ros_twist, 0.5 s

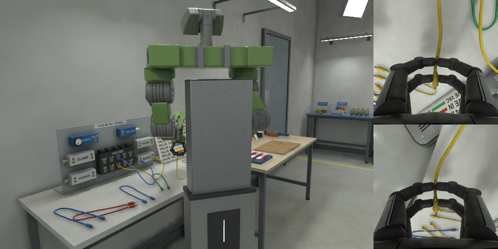R 418 -131 102, 0 -1 -100, 50 86 0, 0, tips 18 -8 131, 18 7 131, -18 10 129, -18 -12 129. L 556 21 103, 1 0 -100, 33 94 0, 0, tips 19 8 130, 18 -7 131, -18 -11 129, -18 11 129. Base. Camera -1046 356 578, 96 -23 -16, -24 -97 -2

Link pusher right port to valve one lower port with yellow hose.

right_twist: {linear: {x: 0.079, y: 0.088, z: 0.079}, angular: {x: 0.00, y: 0.00, z: 0.84}}
right_gripper: {position: 0.000}
right_thumb: {thumb_x: 0.000, thumb_y: 0.000, thumb_z: 0.000}
right_index: {index_x: 0.000, index_y: 0.000, index_z: 0.000}
right_middle: {middle_x: 0.000, middle_y: 0.000, middle_z: 0.000}
right_ring: {ring_x: 0.000, ring_y: 0.000, ring_z: 0.000}
left_twist: {linear: {x: -0.153, y: 0.121, z: 0.079}, angular: {x: 0.01, y: 0.00, z: 0.54}}
left_gripper: {position: 0.000}
left_thumb: {thumb_x: 0.000, thumb_y: 0.000, thumb_z: 0.000}
left_index: {index_x: 0.000, index_y: 0.000, index_z: 0.000}
left_middle: {middle_x: 0.000, middle_y: 0.000, middle_z: 0.000}
left_ring: {ring_x: 0.000, ring_y: 0.000, ring_z: 0.000}
cmd_vel: {linear: {x: 0.000, y: 0.000}, angular: {z: 0.000}}
